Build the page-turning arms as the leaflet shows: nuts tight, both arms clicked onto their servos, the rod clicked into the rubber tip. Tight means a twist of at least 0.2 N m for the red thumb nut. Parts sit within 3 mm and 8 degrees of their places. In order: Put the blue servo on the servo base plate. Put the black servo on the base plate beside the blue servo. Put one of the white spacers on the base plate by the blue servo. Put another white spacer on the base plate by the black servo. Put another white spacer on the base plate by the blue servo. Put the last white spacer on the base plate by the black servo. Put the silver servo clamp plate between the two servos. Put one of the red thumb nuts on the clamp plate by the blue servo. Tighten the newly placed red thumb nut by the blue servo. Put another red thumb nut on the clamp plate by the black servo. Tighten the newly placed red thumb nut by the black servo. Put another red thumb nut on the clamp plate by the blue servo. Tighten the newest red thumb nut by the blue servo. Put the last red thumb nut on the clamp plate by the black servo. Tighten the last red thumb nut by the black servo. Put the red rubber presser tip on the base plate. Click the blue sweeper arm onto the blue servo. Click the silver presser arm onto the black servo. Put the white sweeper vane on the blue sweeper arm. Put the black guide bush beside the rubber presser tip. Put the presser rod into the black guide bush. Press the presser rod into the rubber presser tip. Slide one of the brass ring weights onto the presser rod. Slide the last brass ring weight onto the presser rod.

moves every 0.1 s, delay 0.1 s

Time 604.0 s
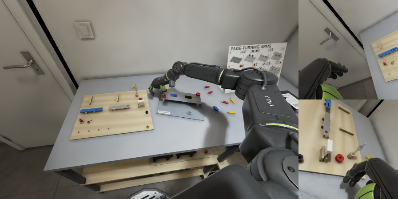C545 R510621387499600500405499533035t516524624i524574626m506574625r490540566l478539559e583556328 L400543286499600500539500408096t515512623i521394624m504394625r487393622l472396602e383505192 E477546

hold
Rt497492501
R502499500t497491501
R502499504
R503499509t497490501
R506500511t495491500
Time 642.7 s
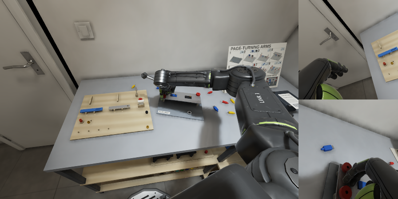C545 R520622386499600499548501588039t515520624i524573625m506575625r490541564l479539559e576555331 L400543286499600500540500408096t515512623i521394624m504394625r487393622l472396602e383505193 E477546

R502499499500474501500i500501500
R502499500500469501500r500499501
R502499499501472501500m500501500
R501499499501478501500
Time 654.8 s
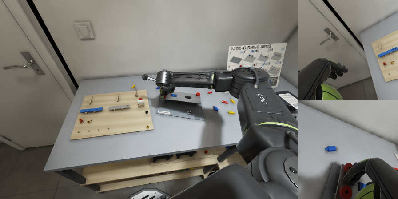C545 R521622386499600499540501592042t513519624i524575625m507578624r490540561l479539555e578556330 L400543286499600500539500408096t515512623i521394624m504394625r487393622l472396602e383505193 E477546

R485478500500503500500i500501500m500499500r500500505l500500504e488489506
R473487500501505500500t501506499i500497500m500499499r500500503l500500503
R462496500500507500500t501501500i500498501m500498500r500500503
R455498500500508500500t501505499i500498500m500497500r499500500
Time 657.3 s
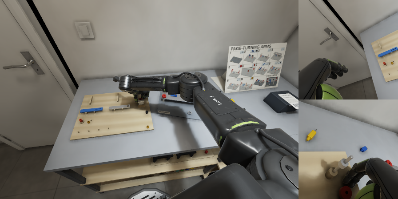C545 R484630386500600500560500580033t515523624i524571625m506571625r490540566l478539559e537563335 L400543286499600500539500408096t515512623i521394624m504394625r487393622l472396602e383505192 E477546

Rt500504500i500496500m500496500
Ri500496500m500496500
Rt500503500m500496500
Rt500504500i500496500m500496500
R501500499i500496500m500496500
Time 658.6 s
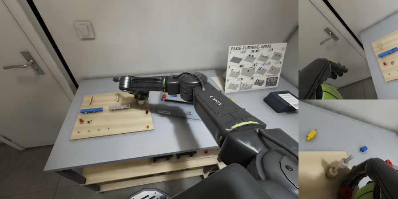C545 R484630386500600500560500580018t516530624i523563625m506564625r490540563l479539557e537563335 L400543286499600500539500408096t515512623i521394624m504394625r487393622l472396602e383505192 E477546

Rr500500497l500500498
R501498500r500500497l500500498
R501496500l500501498
R501493500r500501497l500501498
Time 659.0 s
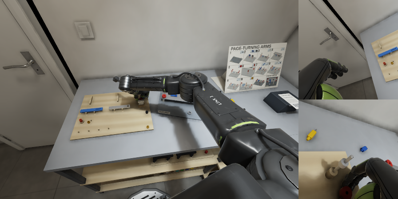C545 R484630386500600500560500580018t515530624i523563625m507564625r491540560l479540554e537563335 L400543286499600500539500408096t515512623i521394624m504394625r487393622l472396602e383505192 E477546

R502488499
R502483499
R501480499r499501499l500501498e502489502
R501480500e504487501
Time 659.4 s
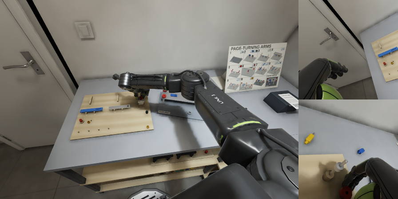C545 R484626386500600500560500580018t515530624i523563625m507564625r491541557l479541552e538561335 L400543286499600500539500408096t515512623i521394624m504394625r487393622l472396602e383505192 E477546

R505481499e506489502
R509483499r500502499e509492502
R515485498e515492502
R521488497500501500500
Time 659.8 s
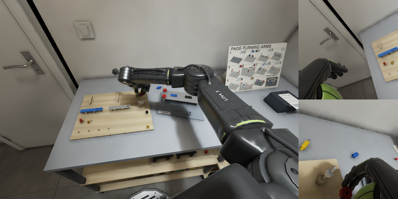C545 R486618386500600500560500580018t515530624i523563625m507564625r490542556l478542551e541557336 L400543286499600500539500408096t515512623i521394624m504394625r487393622l472396602e383505192 E477546

R527493497500503500500
R531496497500504501500
R536498496500504500500
R539499495500504500500
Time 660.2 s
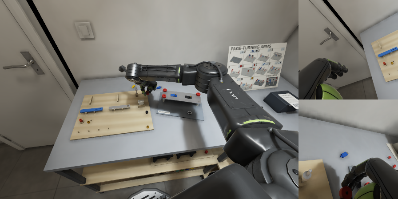C545 R498615384499600500563500578018t515530624i523563625m507564625r490543556l478542550e555555336 L400543286499600500539500408096t515512623i521394624m504394625r487393622l472396602e383505192 E477546

R543499495500505500500e536497494
R546499494499505500500e538494492
R549499494499504500500
R552499494500504500500
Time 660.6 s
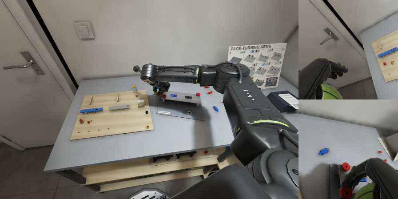C545 R515615383499600500568500574018t515530624i523563625m507564625r490543556l478542550e567553334 L400543286499600500540500408096t515512623i521394624m504394625r487393622l472396602e383505192 E477546

R554498494500504500500
R553499493500504500500
R550499494500504500500
R547499494500504499500e531494480
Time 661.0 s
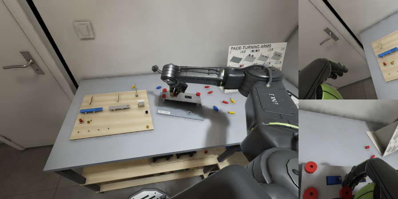C545 R537614380499600501572501569018t515530624i523563625m507564625r490543556l478542550e586553326 L400542286499600500539500408096t515512623i521394624m504394625r487393622l472396602e382505192 E477546

R543499495500505499500t499509498
R540498495500505500500
R540498494500504500500
R540499494500504500500
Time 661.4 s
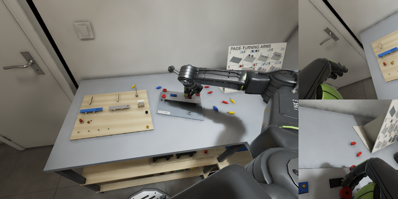C545 R557615378499600501577500564018t515530624i523563625m507564625r490543556l478542550e599551318 L400543286499600500539500408096t515512623i521394624m504394625r487393622l472396602e382505193 E477546

R533505495500503500500
R523510497500502500500t501509497i500497499m499494498
R512510498t501510497
R504508499
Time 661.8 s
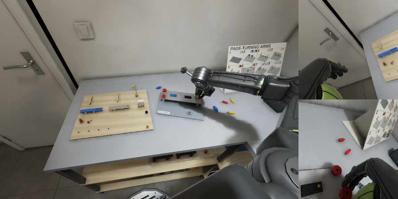C545 R571617377499600501579501561018t514530624i523563625m506564625r490543556l478542550e606551310 L400543286499600500539500408096t515512623i521394624m504394625r487393622l472396602e382505193 E477546

R500504500i500496499
hold
R499499499
Rt501510497i499496499m500493498
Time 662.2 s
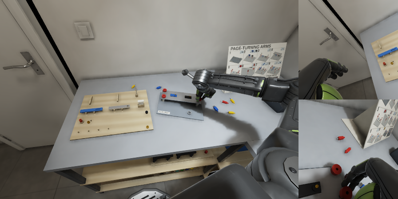C545 R572619377499600501580500561018t515530624i524563625m506564625r490543556l478542550e606552310 L400543286499600500539500408096t515512623i521394624m504394625r487393622l472396602e382505193 E477546

hold
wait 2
R499498499
hold
hold
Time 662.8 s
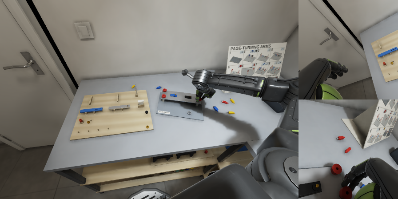C545 R572619376499600501579500561018t515530624i524563625m506564625r490543556l478542550e606552310 L400543286499600500539500408096t515512623i521394624m504394625r487393622l472396602e382505193 E477546

hold
R499501499500500498500
R499503499501500497500
hold
R500501499
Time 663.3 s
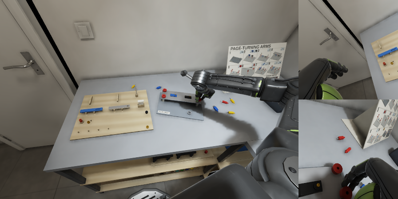C545 R571620376501600501579498561018t515530624i524563625m506564625r490543556l478542550e605552311 L400543286499600500539500408096t515512623i521394624m504394625r487393622l472396602e382505193 E477546

hold
R500501499
R500501500
R500501500500501500500
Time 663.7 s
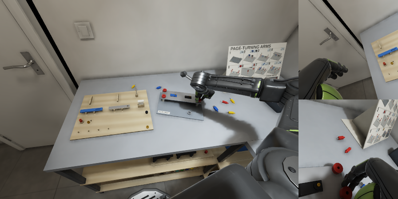C545 R571621376502600501580498561018t515530624i524563625m506564625r490543556l478542550e605552311 L400543286499600500539500408096t515512623i521394624m504394625r487393622l472396602e382505193 E477546

R500500499500504500500
R499499499500507500500
R499499499500511500500
R500499499500513500500
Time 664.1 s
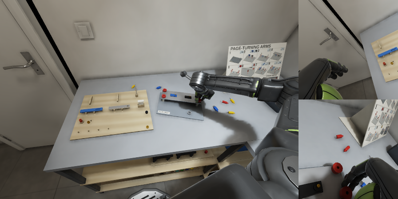C545 R572622377502600501583498556018t515530624i524562625m506564626r490543556l478542550e604553312 L400543286499600500539500408096t515512623i521394624m504394625r487393622l472396602e382505193 E477546

R500499499500514500500
R500499499500514500500
R499499499500512500500e491498509
R499499499500509500500
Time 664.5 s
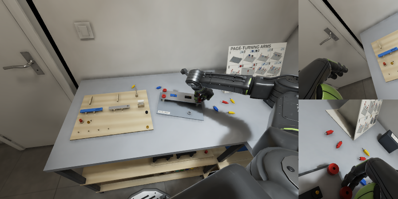C545 R572621377502600501593498536018t515530624i524562625m506564626r490543556l478542550e600553316 L400543286499600500540500408096t515512623i521394624m504394625r487393622l472396602e382505193 E477546

R499499499500505500500
hold
hold
Rt502507499i499497499m500494498
